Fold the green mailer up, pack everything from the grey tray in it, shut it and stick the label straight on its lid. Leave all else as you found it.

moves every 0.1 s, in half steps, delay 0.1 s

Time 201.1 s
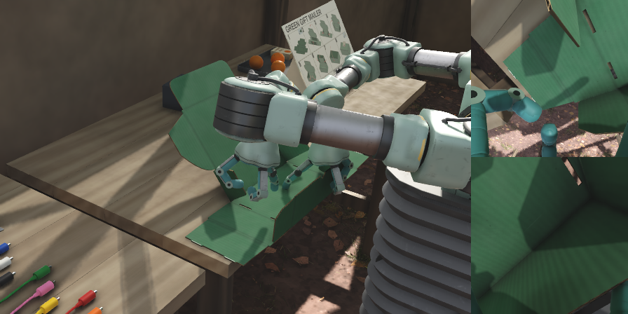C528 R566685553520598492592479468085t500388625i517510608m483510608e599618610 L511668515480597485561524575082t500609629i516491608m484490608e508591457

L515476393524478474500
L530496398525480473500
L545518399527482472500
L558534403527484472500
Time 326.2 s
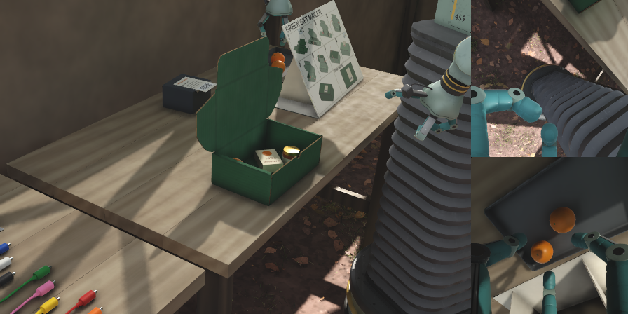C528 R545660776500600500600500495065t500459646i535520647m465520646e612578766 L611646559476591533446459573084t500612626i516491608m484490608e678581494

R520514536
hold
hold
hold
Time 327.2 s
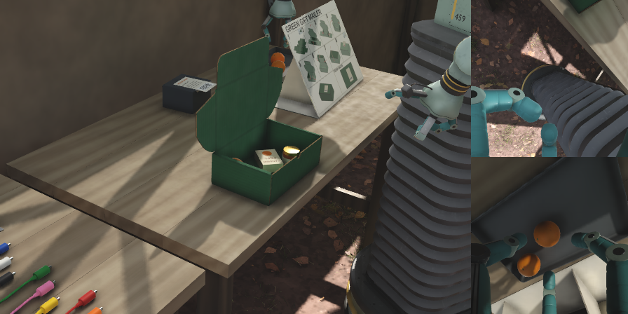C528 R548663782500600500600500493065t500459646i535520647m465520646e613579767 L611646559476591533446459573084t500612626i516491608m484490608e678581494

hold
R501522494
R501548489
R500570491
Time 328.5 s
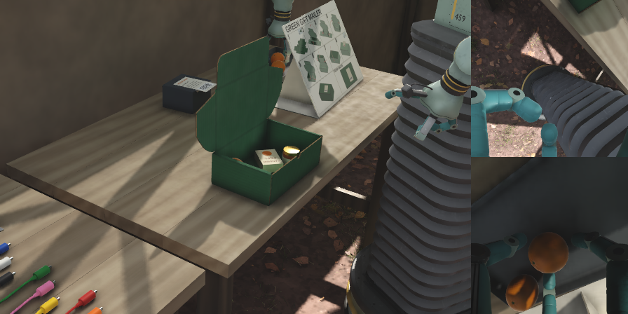C528 R548680781500600500600500493065t500459646i535520647m465520646e603581762 L611646559476591533446459573084t500612626i516491608m484490608e678581494

Rt500505500i496498500m504498500
Rt500505500i496498500m504498500
Rt500505500i496498500m504498500
Rt500505500i496498500m504498500
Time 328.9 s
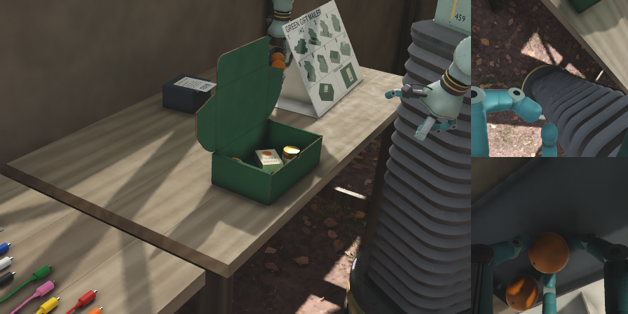C528 R548680781500600500600500493055t500465646i531518647m469518646e603581762 L611646559476591533446459573084t500612626i516491608m484490608e678581494

Rt500499500i500499500m504498500
Rt500499500i501500500m504498500
Rm504498500
Rm501499500
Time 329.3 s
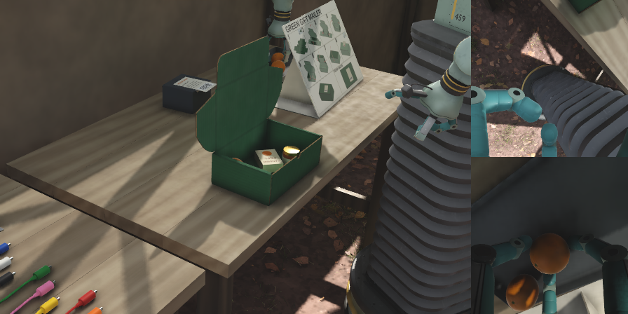C528 R548680781500600500600500493050t500466647i530517647m473515647e603581762 L611646559476591533446459573084t500612626i516491608m484490608e678581494

Rt500504499i494496499m504498499
Rt500508498i489494497m509495497
Rt500511497i486492495m513493495
hold
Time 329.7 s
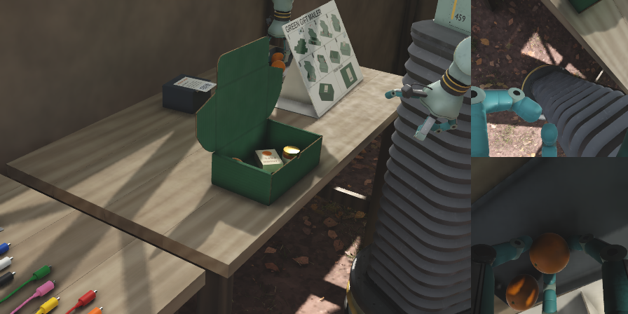C528 R548680781500600500600500493048t500467646i529517647m475515647e603581762 L611646559476591533446459573084t500612626i516491608m484490608e678581494

hold
R503466499
R502434496
R495400487
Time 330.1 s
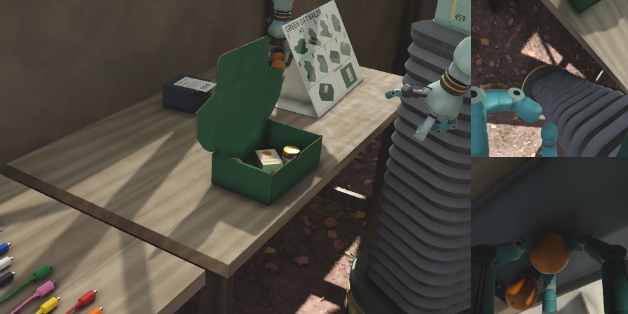C528 R548679781500600500600500494046t500468646i528516646m476514646e604581763 L611646559476591533446459573084t500612626i516491608m484490608e678581494

R490386471
R475398441500496500500
R462420413501490503500
R450442392503484504500
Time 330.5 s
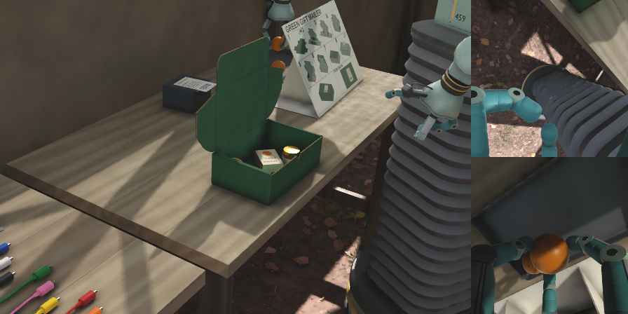C528 R546662776499600500600501494045t500468646i528516646m476514646e612578766 L611646559476591533446459573084t500612626i516491608m484490608e678580494

R445454383504478506500
R447460379504474506500
R448462377504470506500
R448464377504470506500
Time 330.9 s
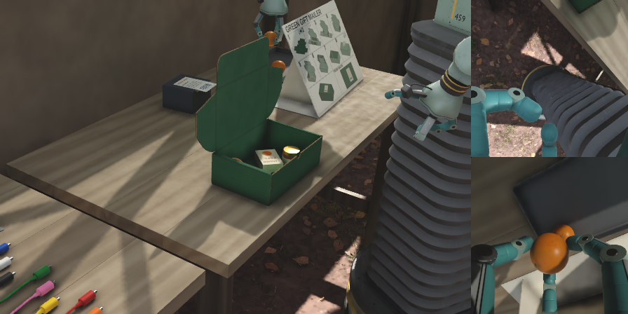C528 R536654757496600502600503506045t500468646i528516646m476514646e607577764 L611646559476591533446459573084t500612626i516491608m484490608e678581494

R447464379504468506500
R447464379504468506500
R447464379503468508500
R447464379503468508500
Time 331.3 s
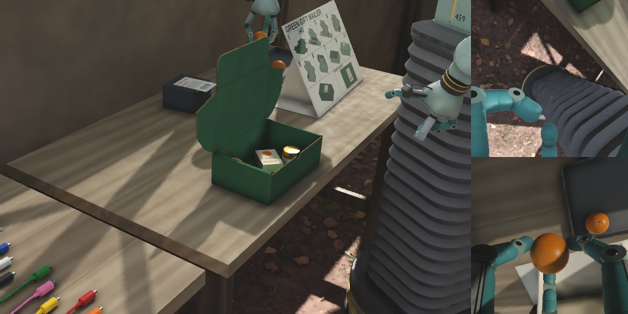C528 R527648736493600503597506525045t500468646i528516646m476514646e597577758 L611646559476591533446459573084t500612626i516491608m484490608e678580494

R447464379503468508500
R452466377505468509500
R458468374505466509500e429486435 Le498500499
R475474371505462509500
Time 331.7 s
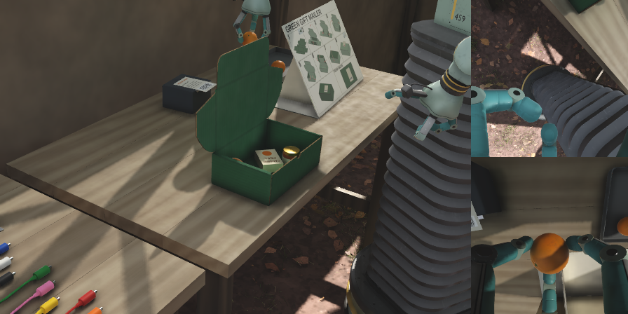C528 R517642715487599503590510543045t500468646i528516646m476514646e585576749 L611646559476591533446459573084t500612626i516491608m484490608e678580494

R492478368505460509500
R518486369506458510500
R540496375506456510500
R561504383506454512500
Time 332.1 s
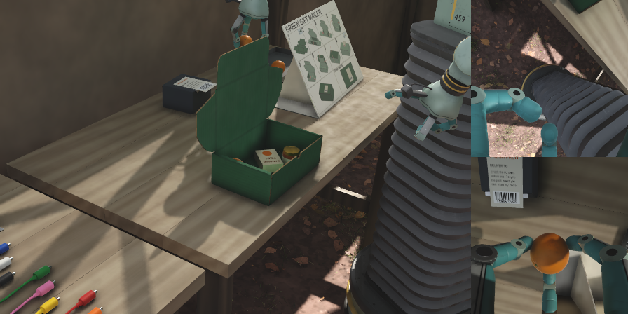C528 R514639692481598503576513563045t500468646i528516646m476514646e576574740 L611646559476591533446459573084t500612626i516491608m484490608e678580494

R576510388506454512500
R585512392504456511500
R588512394505456509500
R588510396505456509500i488494496m511493495
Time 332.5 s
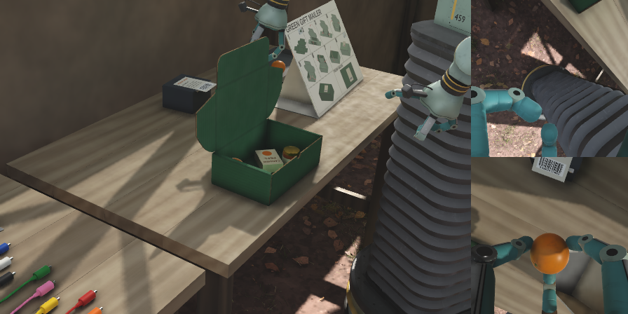C528 R526641671474597501555514582045t500468646i528516646m476514646e572575734 L611646559476591533446459573084t500612626i516491608m484490608e678580494

R588506394506456510500
R588502394506456510500
R588498394506456510500e455494410
R582496393505456509500e456490401
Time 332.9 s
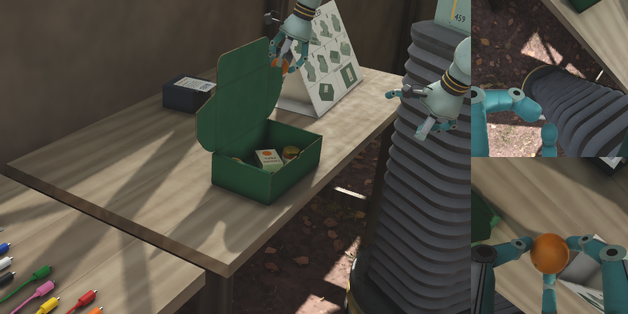C528 R541642653469595497530513594045t500468646i528516646m476514646e565576724 L611646559476591533446459573084t500612626i516491608m484490608e678580494

R571494392505456509500
R551498389505454509500
R530502386506454510500
R502506384506454510500
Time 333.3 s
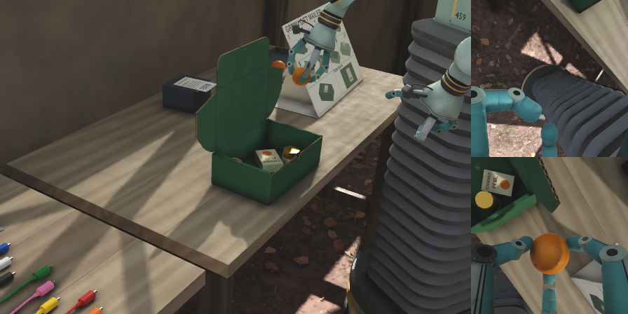C528 R553642634465593491504511599045t500468646i528516646m476514646e558574706 L611646559476591533446459573084t500612626i516491608m484490608e678580494

R480510384506456510500
R457514386506456510500
R440516389505458509500
R430518391504458511500
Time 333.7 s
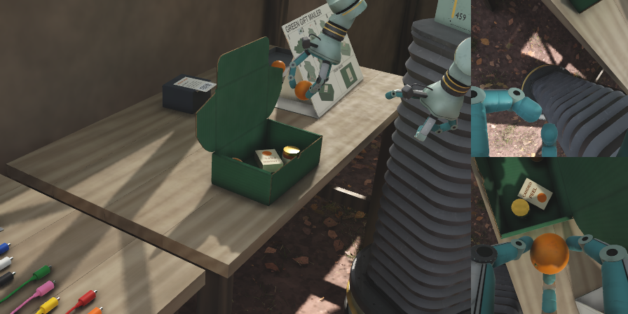C528 R551644613463592485476506597045t500468646i528516646m475514646e555574688 L611646559476591533446459573084t500612626i516491608m484490608e678580494

R427518394504458511500
R425518393504458511500
R423518392505460509500
R423518392505460509500
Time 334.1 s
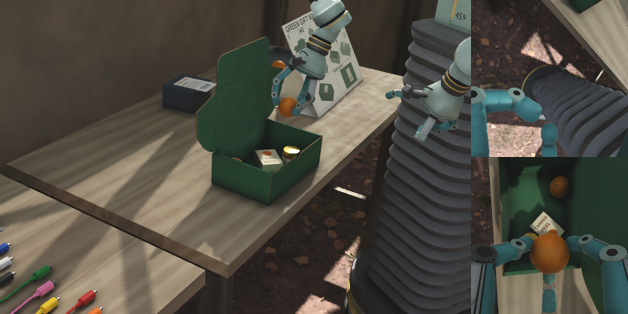C528 R538648593462590479452501588045t500468646i528516646m475514646e555577674 L611646559476591533446459573084t500612626i516491608m484490608e678580494

R424518395504460511500
R427522398504460511500
R431528407502464510500
R450544434501474507500
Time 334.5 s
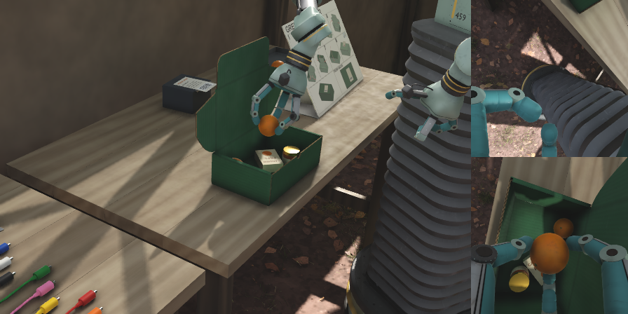C528 R525652573464589473432495574045t500468646i528516646m475514646e558581657 L611646559476591533446459573084t500612626i516491608m484490608e678580494

R471562464500486504500
R489576490i489493496m511495496
R497582501499498502500
R500584504
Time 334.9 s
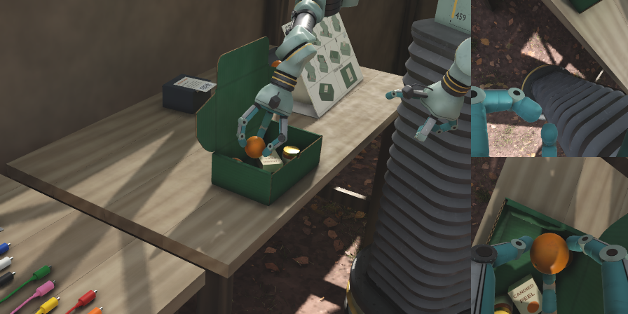C528 R519662564465589470424492565045t500468646i528516646m476514646e563590646 L611646559476591533446459573084t500612626i516491608m484490608e678580494

R501582503
R503566504
R503548504
R502524505
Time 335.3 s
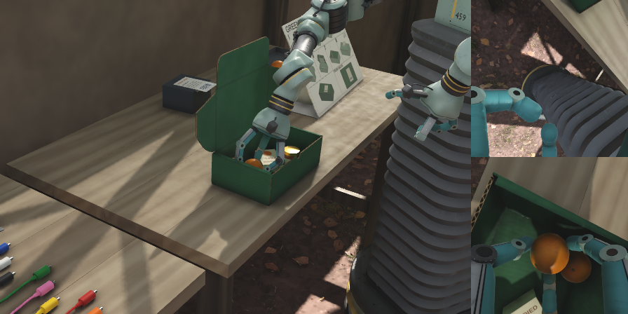C528 R518677564465588469424492565045t500468646i528516646m476514646e567600642 L611646559476591533446459573084t500612626i516491608m484490608e678580494

R502508505
hold
hold
hold
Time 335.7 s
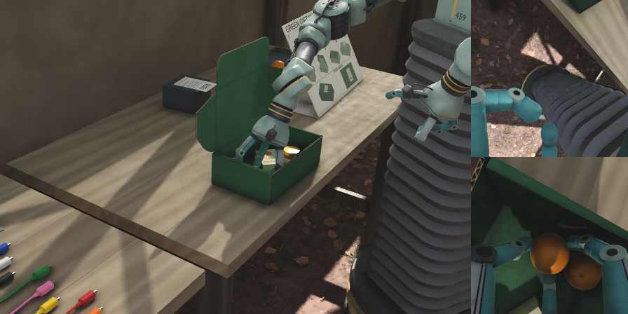C528 R518681564465588469424492565045t500468646i528516646m476514646e569602642 L611646559476591533446459573084t500612626i516491608m484490608e678580494

hold
R504494506
hold
R503494508
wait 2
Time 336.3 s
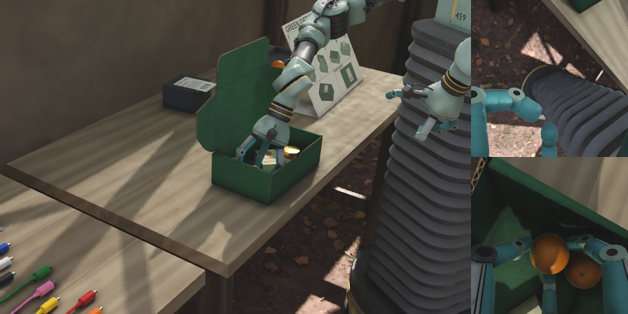C528 R518680564465588469424492565045t500468646i528516646m476514646e568602642 L611646559476591533446459573084t500612626i516491608m484490608e678580494

hold
Rt500508498i491495498m509495497
Rt500503499i496498499m503498499
Rt500499500i501500500m499500500
Rt500498500i502501500m498501500
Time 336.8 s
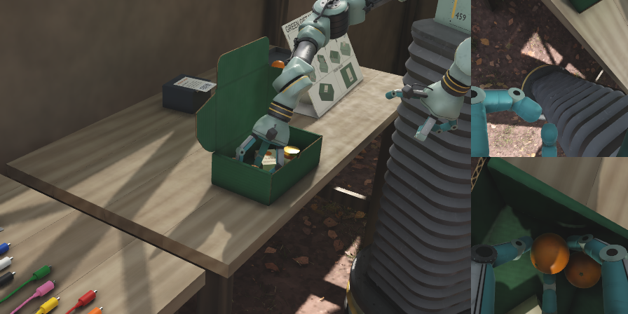C528 R518680564465588469424492565047t500468646i528517647m475514646e568602642 L611646559476591533446459573084t500612626i516491608m484490608e678580494

Rt500497500i503501500m498502500
Rt500496500i503502500m497502500
Rt500493500i506503500m491505500
Rt500495500i504503500
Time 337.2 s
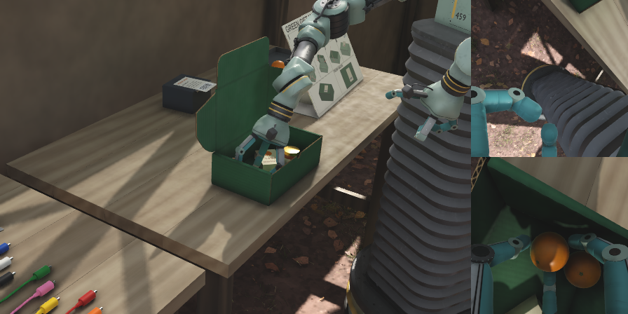C528 R518680564465588469424492565054t500463646i532518647m472516646e568602642 L611646559476591533446459573084t500612626i516491608m484490608e678580494

hold
hold
hold
R507482508
R513462511
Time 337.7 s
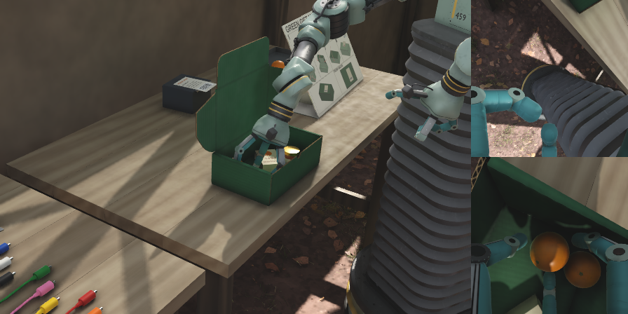C528 R518680564465588469424492565065t500459646i535521647m465520646e568602642 L611646559476591533446459573084t500612626i516491608m484490608e678580494

R514434513
R515416514
R516396517500502500500
R520388523499506497500
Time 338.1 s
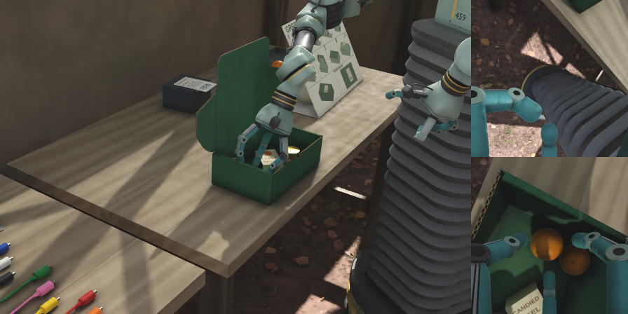C528 R520671566464588469424492565065t500459646i535521647m464520646e564595647 L611646559476591533446459573084t500612626i516491608m484490608e678580494

R537404547497516496500
R557430576496528494500
R573454597495536493500
R579464604493538492500
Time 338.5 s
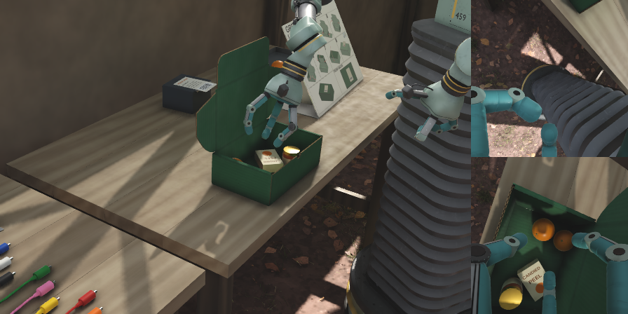C528 R526655573463588471430494571065t500459646i535521647m464520646e558583657 L611646559476591533446459573084t500612626i516491608m484490608e678580494

R581470605493540492500
R581472605493540492500
R581472605493540492500
R580472607493540492500
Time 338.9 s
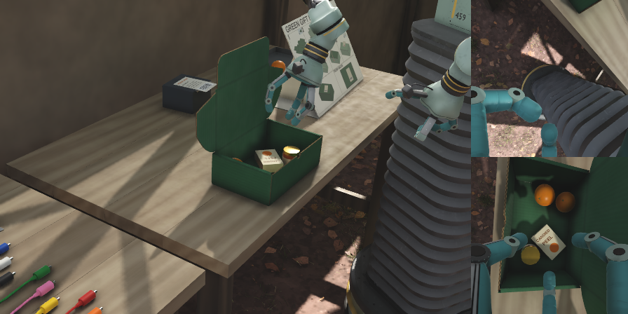C528 R539649591461589476448500585065t500459646i535521647m464520646e555577673 L611646559476591533446459573084t500612626i516491608m484490608e678580494

R578472606493540492500
R574472609495542493500
R562474607495544493500
R548478609493544492500
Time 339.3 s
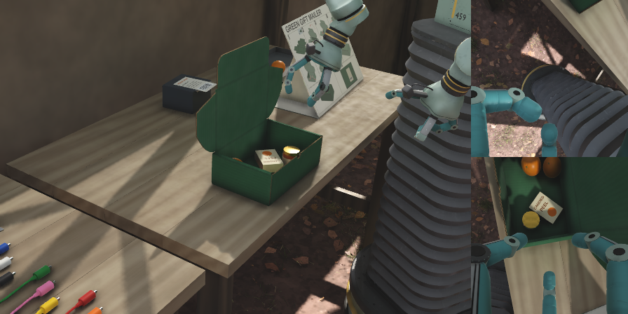C528 R552645609459589481470506595065t500459646i535521647m464520646e555574685 L611646559476591533446459573084t500612626i516491608m484490608e678580494

R525480605493544492500
R504484602493544492500
R484488599494546490500
R468492595494546490500
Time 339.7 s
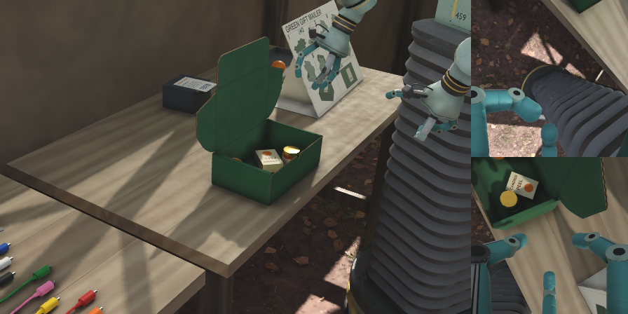C528 R557641628459590488496512599065t500459646i535521647m464520646e556572699 L611646559476591533446459573084t500612626i516491608m484490608e678580494

R451494594493544492500
R441496591493544492500
R433494590492544494500
R431494589492544494500
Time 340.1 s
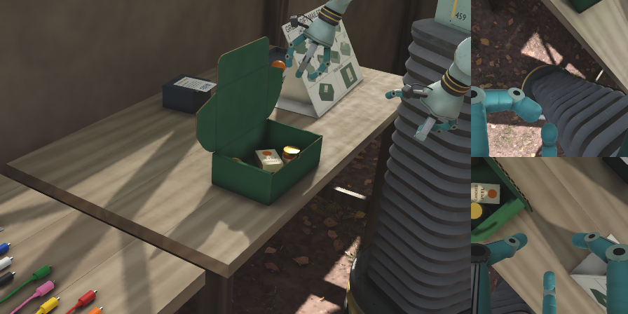C528 R550640644462592495524516596065t500459646i535521647m464520646e562573716 L611646559476591533446459573084t500612626i516491608m484490608e678580494

R429492588492544494500
R429490588493544492500
R431488589493546492500
R431486589492544494500
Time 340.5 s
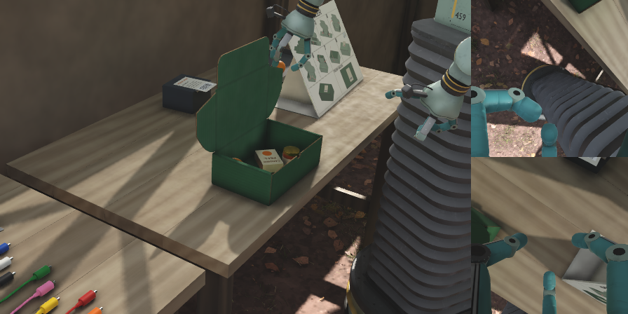C528 R537640660465594500549518585065t500459646i535521647m464520646e568574729 L611646559476591533446459573084t500612626i516491608m484490608e678580494

R433486590492544494500
R435484591492544494500
R442486590493544492500
R448488590493544492500
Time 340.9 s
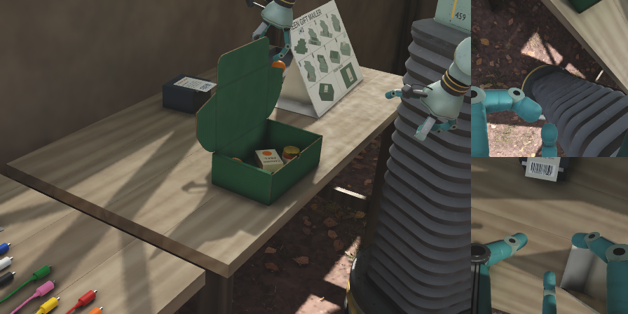C528 R525638675470595504571519568065t500459646i535521647m464520646e573574737 L611646559476591533446459573084t500612626i516491608m484490608e678580494

R460492589492544494500
R472498591492546494500
R487502591492546494500
R500508593495544493500
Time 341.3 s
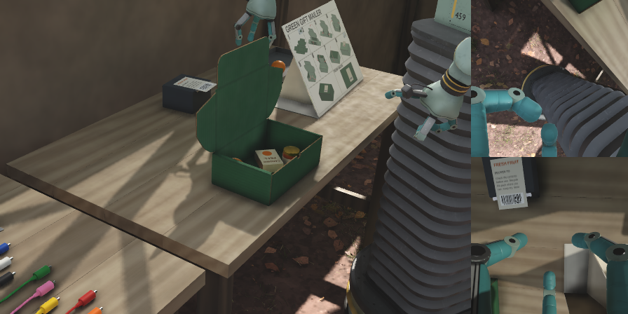C528 R517637691476597506587518545065t500459646i535521647m464520646e577575741 L611646559476591533446459573084t500612626i516491608m484490608e678580494

R513514593493544492500
R527518593493544492500
R538522591492544494500
R546526593492544494500
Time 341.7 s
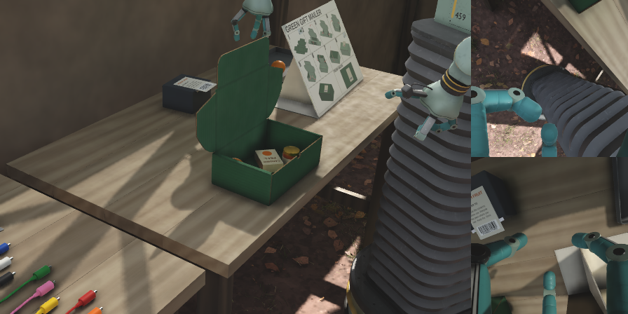C528 R518639707483598507597515519065t500459646i535521647m464520646e583576748 L611646559476591533446459573084t500612626i516491608m484490608e678580494

R553528594493544492500
R557528594493544492500
R557528594493544492500
R557530594493544492500
